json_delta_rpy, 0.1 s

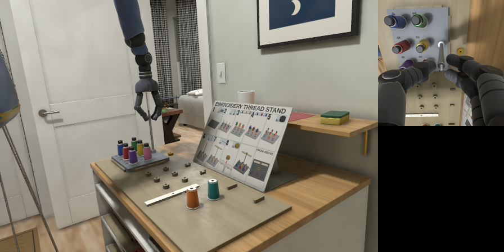R 684 96 218, -1 -1 -100, 100 5 -1, 16, tips 0 -20 177, 15 18 178, -15 19 178. Camera 344 -1099 422, 40 89 -21, 90 -42 -8

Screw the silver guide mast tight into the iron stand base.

{"arm": {"position": {"x": 0.3, "y": -0.4, "z": -0.3}, "rotation": {"roll": -0.1, "pitch": 0.2, "yaw": 0.1}}}
